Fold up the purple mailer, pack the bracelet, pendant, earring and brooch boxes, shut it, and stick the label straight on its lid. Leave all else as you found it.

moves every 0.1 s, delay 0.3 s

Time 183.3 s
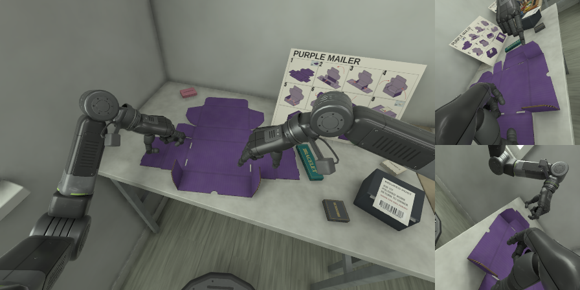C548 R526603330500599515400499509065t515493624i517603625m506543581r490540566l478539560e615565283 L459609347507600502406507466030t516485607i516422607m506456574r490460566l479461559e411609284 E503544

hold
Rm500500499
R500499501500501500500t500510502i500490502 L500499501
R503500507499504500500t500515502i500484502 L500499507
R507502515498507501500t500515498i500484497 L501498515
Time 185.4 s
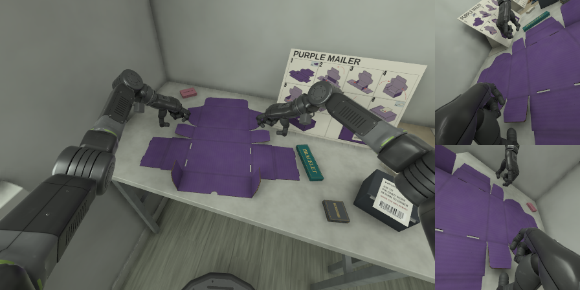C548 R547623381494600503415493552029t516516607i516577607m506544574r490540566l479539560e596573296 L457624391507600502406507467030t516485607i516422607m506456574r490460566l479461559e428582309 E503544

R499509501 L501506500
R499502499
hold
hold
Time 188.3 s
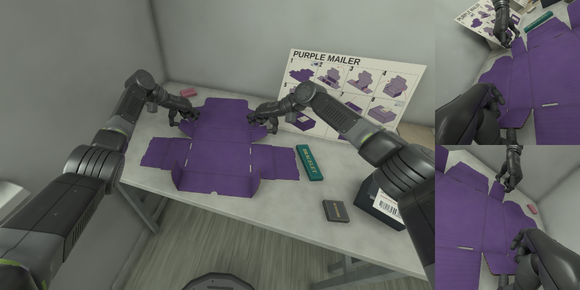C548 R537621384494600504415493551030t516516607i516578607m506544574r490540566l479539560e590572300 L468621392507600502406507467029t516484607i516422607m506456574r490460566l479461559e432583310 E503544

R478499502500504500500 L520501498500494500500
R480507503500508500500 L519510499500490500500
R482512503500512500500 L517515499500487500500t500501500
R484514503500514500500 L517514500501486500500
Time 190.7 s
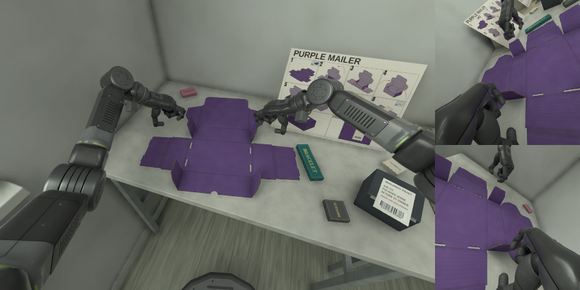C548 R547616373494600505417493555029t516516607i516578607m506543574r490540566l479539560e606569290 L449617382506600503407507464029t516484607i516422607m506456574r490460566l479461559e417591301 E503544

R508521471 L481522474
R503516478 L488516480
R501508488 L495508489
L499503496
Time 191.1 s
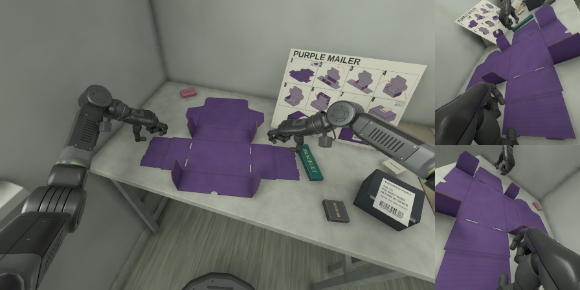C548 R555626359494600504415493551029t516516607i516578607m506543574r490540566l479539560e616572279 L436626371506600503406507467029t516484607i516422607m506456574r490460566l479461559e408599292 E503544

hold
hold
hold
R500499499502500503500 L500499499
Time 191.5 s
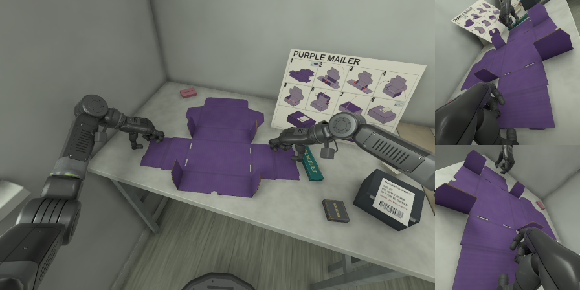C548 R556628357494600503415493552029t516516607i516578607m506543574r490540566l479539560e617573277 L435629369506600503406507467029t516484607i516422607m506456574r490460566l479461559e407601289 E503544

R500500499504500506500 L499500499
R501500499506500510500
R501500500507500513500 L500501499
R502501500508500514500
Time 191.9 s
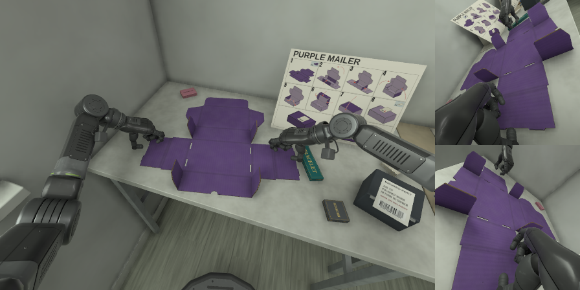C548 R556629357490599506415489551029t516516607i516578607m506543574r490540566l479539560e618574276 L435629369506600502406507467029t516484607i516422607m506456574r490460566l479461559e407601289 E503544

R502502500509500513500 L500501499
R502501500507500511500 L500501499
R502501500505500509500 L500502498
R505501500504500507500
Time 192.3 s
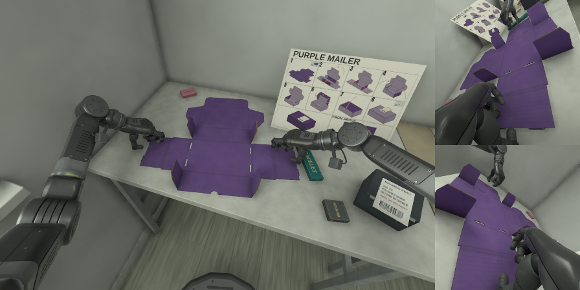C548 R555629357472595517419468549029t516516607i516578607m506543574r490540566l479539560e620580270 L435630369506600502406507467029t516484607i516422607m506456574r490460566l479461559e407602289 E503544

R510502499504500506500 L499501499
R513501498 L499501499
R513500498 L500502499
R513499498e504495497 L500501499
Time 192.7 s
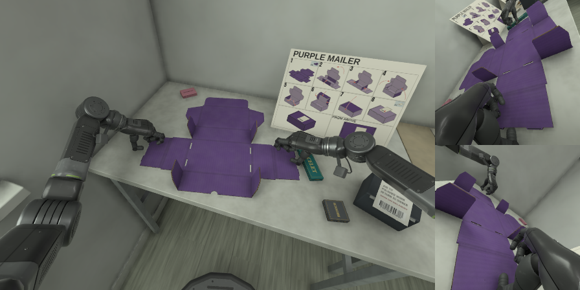C548 R558630358462590523423456546029t516516607i516578607m506543574r490540566l479539560e619585266 L435631369506600502406507467029t516484607i516422607m506456574r490460566l479461559e407602289 E503544

R512499498499500499500 L500501499
R507501497496500493500 L499501499
R501503496493500488500 L499501499
R497502497491500485500
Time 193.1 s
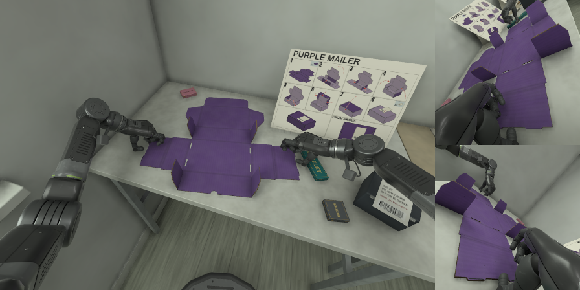C548 R563630357461589523423455546029t516516607i516578607m506543574r490540566l479539560e621584264 L435632368506600502406507467029t516484607i516422607m506456574r490460566l479461559e407602288 E503544

R496503496490500484500 L500501499
R496503496490500484500
R497503497491500485500 L500500499
R498501498495500490500
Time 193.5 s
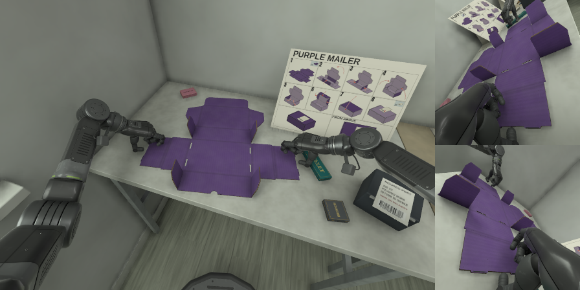C548 R564632356480597512417477550029t516516607i516578607m506543574r490540566l479539560e621578269 L435632368506600502406507467029t516484607i516422607m506456574r490460566l479461559e407602288 E503544

hold
R500499499500500499500
L500499499
hold
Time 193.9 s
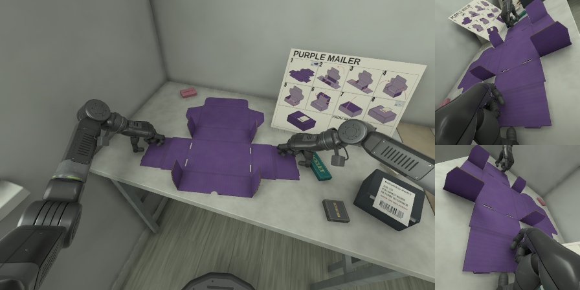C548 R563633355494600504415493551029t516516607i516578607m506543574r490540566l479539560e620575273 L435633368506600502406507467029t516484607i516422607m506456574r490460566l479461559e407603288 E503544

hold
R499502499 L500503499
R499505498 L500506499
R497504499 L502505498
R496501499 L504502498
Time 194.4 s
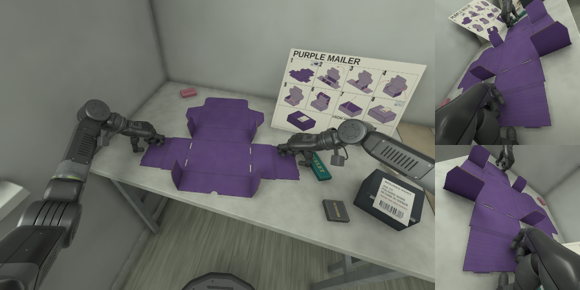C548 R563634355494600504414493551029t516516607i516578607m506543574r490540566l479539560e619575273 L435633368506600503406507467029t516484607i516422607m506456574r490460566l479461559e407603288 E503544

R495501500 L505501499
R495501500 L504501499
L503501499t500501500
Rt500501500
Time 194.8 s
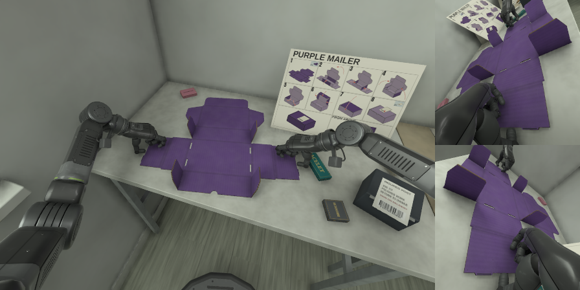C548 R562635355494600504414493551029t516516607i516578607m506543574r490540566l479539560e619575274 L436635368506600503406507467029t516484607i516422607m506456574r490460566l479461559e408603288 E503544

R497499499 L502499499
R497497499 L502497499
R497494500t502502499 L502494499t501499500
R497491500t502502499 L502491499
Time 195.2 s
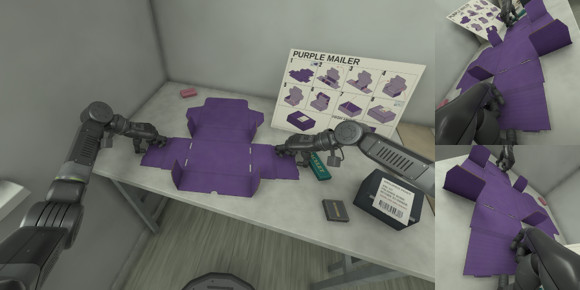C548 R562634355495600504414494551030t515515607i516578607m506543574r490540566l479539560e619575275 L436634368506600503406506467031t515485607i516422607m506456574r490460566l479461559e408603288 E503544

R497488499 L503488498
R495486498 L505486498t502498499
R493484499 L507484498
R490482500t502503498e500491505 L509482499t503497498
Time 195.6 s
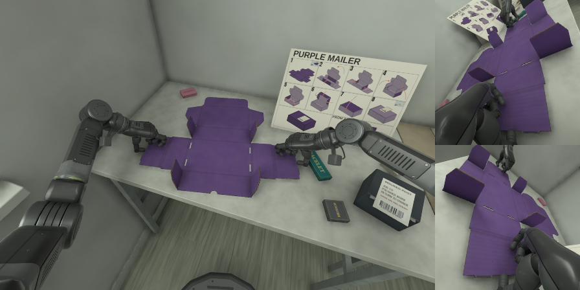C548 R562632355494600504414493551030t515515607i516578607m506543574r490540566l479539560e619574274 L437632368506600502406506468031t515485608i516422607m506456574r490460566l479461559e408603288 E503544

R487480501 L513481498
R483480501t503503498 L516481498t503496498
R479481501 L520482497t503496498
R476483501 L523485497
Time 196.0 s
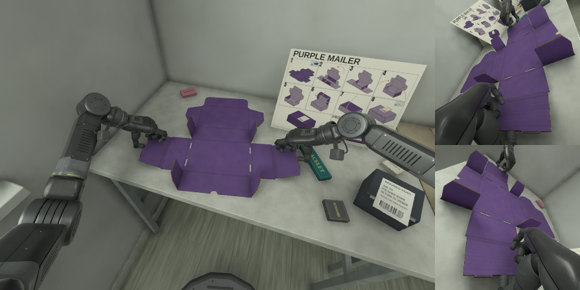C548 R560625355495600504414494551030t515515607i516578607m506543574r490540566l479539560e620571275 L439625368506600503406506467031t515485608i516422607m506456574r490460566l479461559e408601289 E503544

R474488502 L526489497
R474494502 L526494497
R475502501 L524502497
R477510501 L522510497t501501500
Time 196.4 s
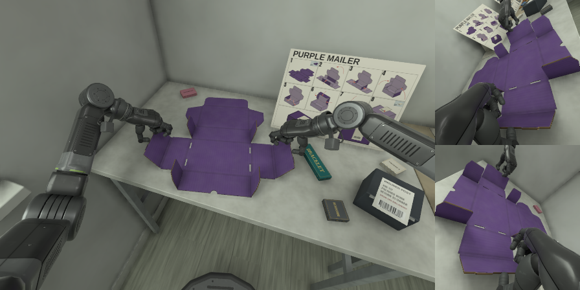C548 R552618356495600504414493551028t517518606i516578607m506543574r490540566l479539560e618569279 L446617367506600503406506468028t517482606i516422607m506456574r490460566l479461559e410601292 E503544

R480517501t501498500 L520517497t500502500
R482523501t500496501 L518523498t500504501
R484524502 L517524499t499504501
R483514502501500502500t499497500 L516515498501500498500t499503500
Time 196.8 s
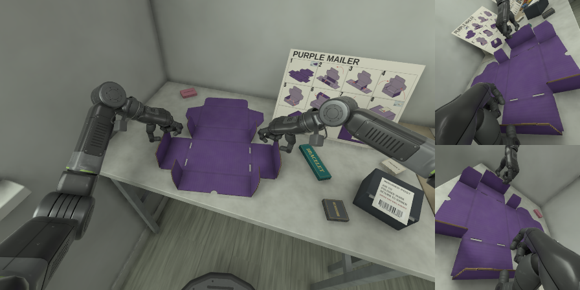C548 R543618358495600504414493551025t517520605i516578607m506543574r490540566l479539560e613570284 L455618367506600503406506468026t518480605i516422607m506456574r490460566l479461559e414603293 E503544

R488518500502500503500e495508501 L512518497501500496500t499501500
R492521500503501504500t500499500 L507520498501500495500
R496518500503501506500t500499500 L504517499502500494500m500501500
R498510499503500506500 L502510498502500494500
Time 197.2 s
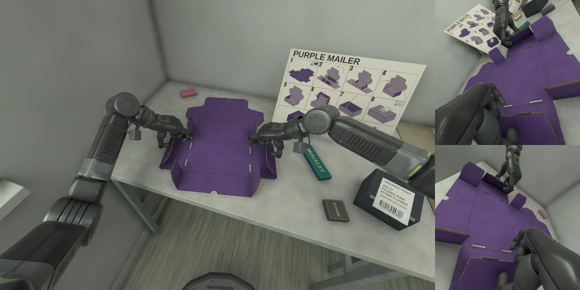C548 R536626358493600504414491551030t516516607i516578607m506544574r490540566l479539560e610574286 L462626366508600503406509468030t516484607i516422607m506456574r490460566l479461559e417607290 E503544

R501497499501500501500t499500500 L500498498501499499500t499500500
R503486499498500496500 L497486499499500504500
R507478499497500495500 L493478501498500505500
R511475498498500496500 L489475501499500504500
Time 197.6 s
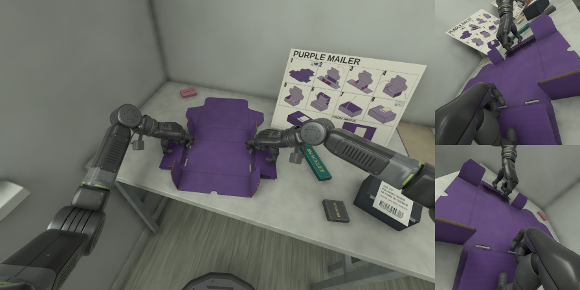C548 R535630358487599507415485551029t516516607i516578607m506543574r490540566l479539560e610577284 L463630365514599505406514468030t515484607i516422607m506456574r490460566l479461559e418609287 E503544

R513474497499499498500m500501500 L487474500499501503500
R512472496499497499500 L487472499499503502500
R512468497499495499500 L487468499500505501500t501500500
R511465497500493499500 L488465499500507500500
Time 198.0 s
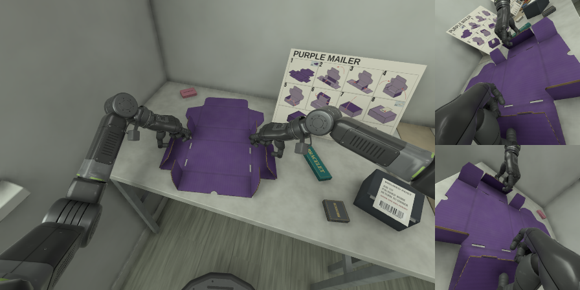C548 R539621357493600504414492551030t516516607i516578607m506543574r490540566l479539560e612572284 L459621365507600503406508468030t515484607i516422607m506457574r490460566l479461559e415604291 E503544

R509469496500493499500 L490468499500507500500
R507474497500494500500e502488501 L492475499500506500500
R504485498 L496486498
L498494499
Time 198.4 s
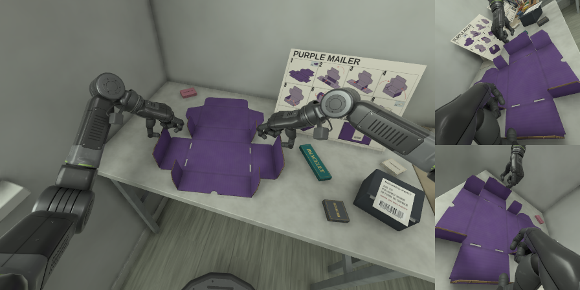C548 R544608356494600504410493543030t516516607i516578607m506544574r490540566l479539560e614567283 L454608365507600502403507476030t516484607i516422607m506457574r490460566l479461559e413597296 E503544

hold
hold
L500499499
Lt500500501i500499502m500500501
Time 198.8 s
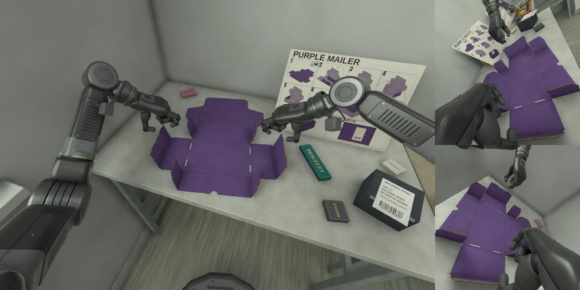C548 R545605356494600503409493541030t516516607i516578607m506544574r490540566l479539560e615565283 L453605365507600502402507479030t516484607i516422607m506457574r490460566l479461559e413595297 E503544

Lt501504508i500493511m499499512
Lt502513515i502483517m498490532
Lt498522514i504477513m499461546
Lt498521507i507483504m501441535
Lt499513501m502457516
Lt500505499i503498499m502476501
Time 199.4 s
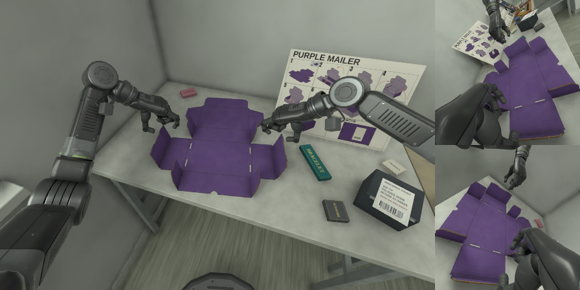C548 R545605356494600503409493541030t516516607i516578607m506544574r490540566l479539560e615565283 L453605365507600502402507479049t518494620i517407623m505452599r490460566l479461559e413595297 E503544

Lt499503500m500490500
hold
Lt500501500m500497500
Rt501499504i500503506m500500505
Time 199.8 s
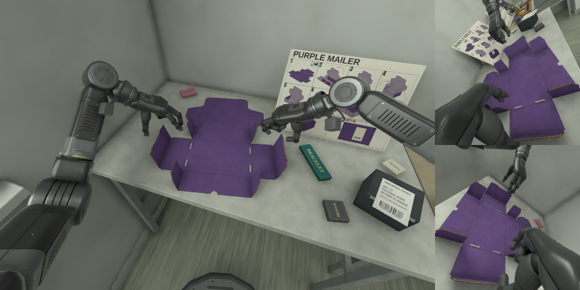C548 R545605356494600503409493541030t516516607i516578607m506544574r490540566l479539560e615565283 L453605365507600502402507479096t516511623i523399626m506398625r490460566l479461559e413595297 E503544

Rt504492512i501512514m499504522
Rt499482516i503521516m498527543
Rt496478511i505521509m499551543
Rt498483504i505510503m501554525
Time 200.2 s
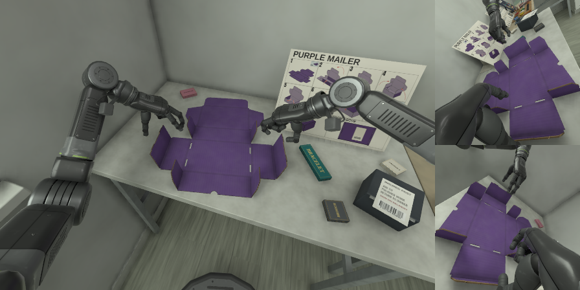C548 R545605356494600503409493541035t517513613i516583616m506544583r490540566l479539560e615565283 L453605365507600502402507479096t515512623i523398626m506394625r490460566l479461559e413595297 E503544

Rt500490499i505503500m502535506
Ri503502499m501516499
Ri502503499
hold
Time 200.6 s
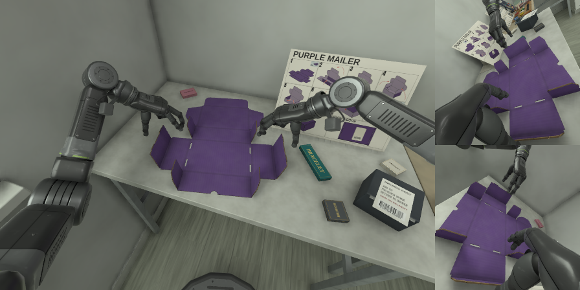C548 R545605356494600503409493541096t515490624i522603625m506601626r490540566l479539560e615565283 L453605365507600502402507479096t515512623i523398626m506393625r490460566l479461559e413595297 E503544

hold
R501499499500499500500t500510501i500491501m500495500 L509499497500501500500t500496501i501499500m500504500
R502499498500497500500t500516501i500485501m500489500 L520498496500503501500t500492502m500502500
R503498498500496500500t499516501i500486500m500487500 L532497494500504501500t500497501
R504498498500496500500t499515500i500488500m500487500 L541496493500505501500m500502500
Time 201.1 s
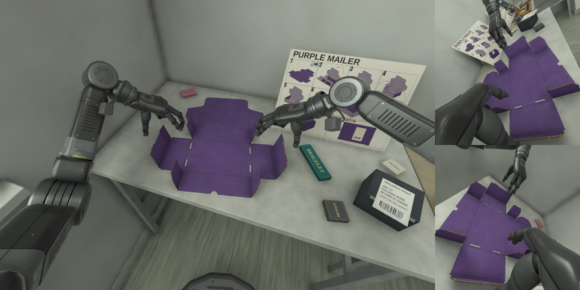C548 R545605356494600503409493541096t515489623i524606624m506606625r490540566l479539560e615565283 L453605365507600502402507479096t515512623i523398626m506394625r490460566l479461559e413595297 E503544

R505498497500496499500t500514500i500487500m500487500 L548497492500505502500
R506499496500495499500t500513500i500486500m500488500 L551496491500506502500t500501500
R506498497500494500500t500511500i500488500m500488500 L552496491500506501500
R506498497500493500500t500509500i500488500m501488500 L552498491500506501500e523493510
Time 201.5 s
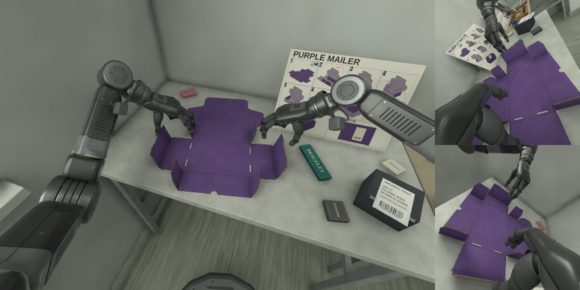C548 R546605355493600502407493536064t515509624i524586625m506590625r490540566l479539560e615565283 L468604363505600501401505485096t515508624i524398625m506397625r490460566l479461559e421596300 E503544

R506498497500494499500t500507500i500496500m501488500 L548508492500505501500e513492509
R505498497500495499500t500501500i500496500m500495500 L539520493500504501500e506494505
R504498497500495499500t500502500i500498500m500495500 L523532495e500502499
R503498497500495500500i500498500m500499500 L509538497500501500500e498510493
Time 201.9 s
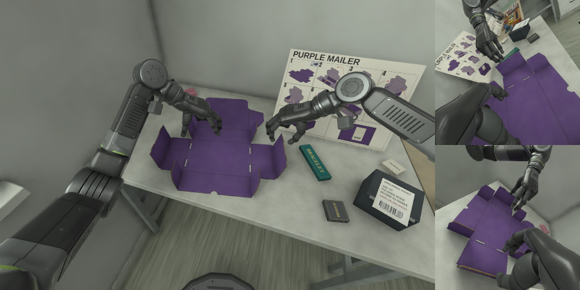C548 R549604354494600502404494528034t515523624i524570625m506574625r490540566l479539560e614565283 L489604360502600501400502494096t515509624i524398625m506398625r490460566l479461559e430593304 E503544

R502499498500497500500t501511498i499495499m500494499r500500498l500500498 L500535498
R502498498499498500500t500499500i500501500m499500500r499500500l500500499 L499526499
Rt501506499i500496500m500496499r500500499 L499514499
R500498499500499499500t500496501i500502501m500501501r500500501l500500501
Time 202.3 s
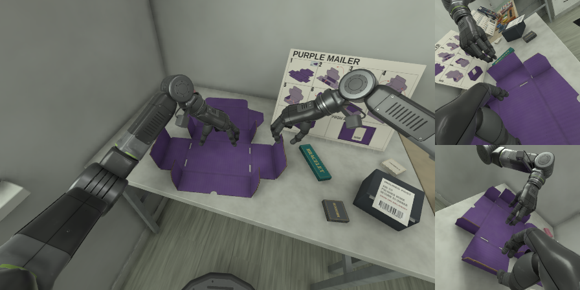C548 R551604353494600502402494521027t515526624i524568625m507568625r490540566l479539560e614565283 L498617358501600500400501497096t515509624i524398625m506398625r490460566l479461559e430596303 E503544

hold
Ri500502500
Rm500501500
R499499499
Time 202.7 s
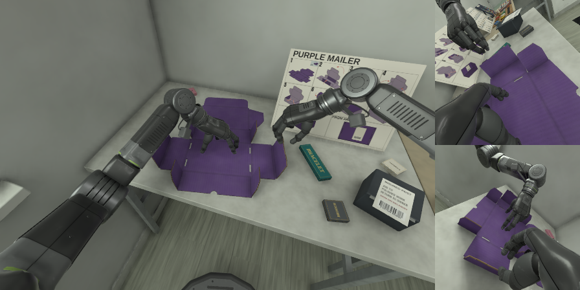C548 R552604353495600501402495519022t515529624i523566625m506566625r490540566l479539559e614565284 L498622358501600500400501497096t515509624i524398625m506398625r490460566l479461559e430597302 E503544

hold
L498499500
hold
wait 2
R499505499 L498505499
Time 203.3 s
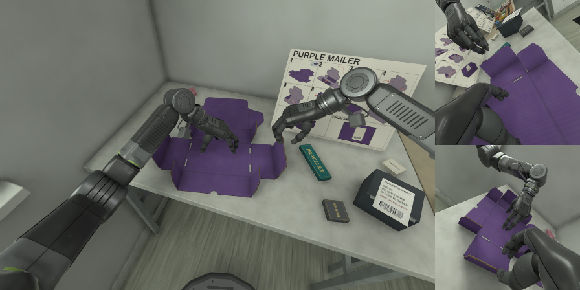C548 R552604353495600501402495519026t515526624i524567625m506567625r490540566l478539559e614565284 L498622359501600500400501497096t515509624i524398625m506398625r490460566l479461559e430597302 E503544

R499510499 L498511499
R499514499 L499515499
R499514500 L499512500
R499514499 L499509499
R498513499 L499506499
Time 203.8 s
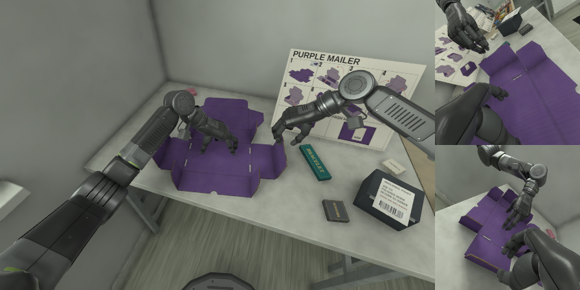C548 R552607353495600501402495519026t515526624i524567625m506567625r490540566l478539559e614566283 L498626359501600500400501497096t515509624i524398625m506398625r490460566l479461559e430599301 E503544

R498514499 L499506499
R499514499 L500505499
R499514499 L499506499
R499512499e499504500 L499508499
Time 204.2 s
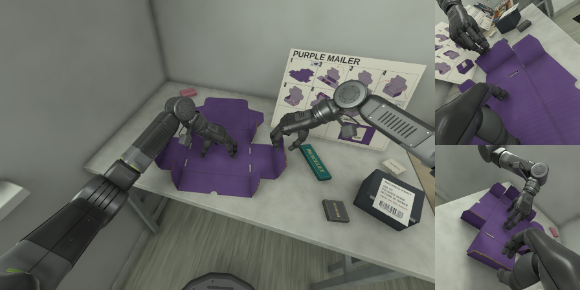C548 R551613353495600501402495519026t515526624i524567625m506567625r490540566l478539559e613569283 L498630359501600500400501497096t515509624i524398625m506398625r490460566l479461559e430600300 E503544

R499508500
Lm500499501
L498508499t500498501
Lm499498501
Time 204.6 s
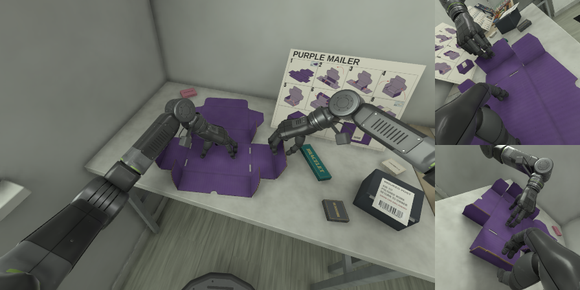C548 R551619353495600501402495519026t515526624i524567625m506567625r490540566l478539559e613571283 L498630359503600501400503497096t515510624i524398625m507399625r490460566l479461559e430600300 E503544

Lt499497501
hold
Lt499497501m499498501
Lt499496501m499497501
R499499501
hold
L499508499
hold
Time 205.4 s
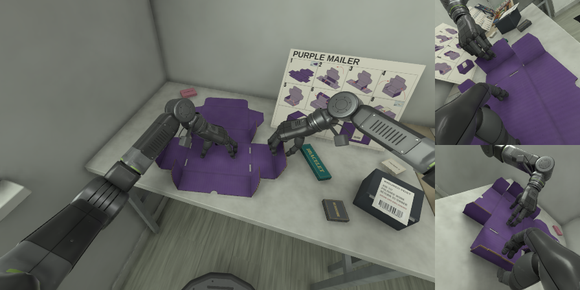C548 R552619354495600501402495519026t515526624i524567625m506567625r490540566l478539559e613571284 L498630359503600501400503497096t515509624i524398625m507398625r490460566l479461559e430600300 E503544

Lm499497502
Rt500505500i500496500m500495500 Lt499496501
hold
Rt500505500i500495500m500495500 Lm498497501
Rt500504500i500495500m500495500 Lt499496501m498497500
Rt500504500i500495500m500495500
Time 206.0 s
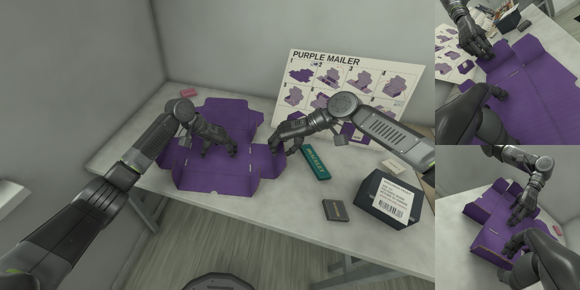C548 R551619354495600501402495519019t515530624i524564625m506564625r490540566l478539559e613571284 L498630360503600501400503497096t515509624i524398625m507398626r490460566l479461559e430600300 E503544

Rt500504500i500495500m500495500 L499508499499500502500
Rt500504500i500495500m500495500
Rt499504500i500495500m500495500
Rt499504500i500495500m500494500 Lm498496500
